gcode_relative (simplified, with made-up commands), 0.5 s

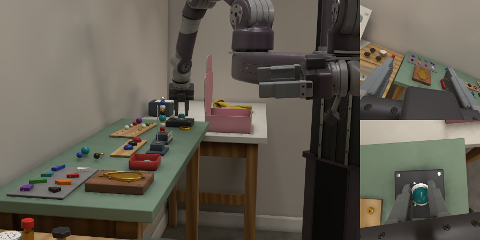R -19 -701 954, -25 -39 -89, -84 54 0, 29. L 344 206 1161, 78 -63 -7, -60 -77 21, 94. Base. Camera 982 945 1245, -51 -84 -17, -86 52 1

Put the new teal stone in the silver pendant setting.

T1 G91 G1 X0.3 Y0.2 Z-6.6 A0.0 B0.0 C0.0 S22.7
T2 G91 G1 X-0.1 Y0.5 Z-0.1
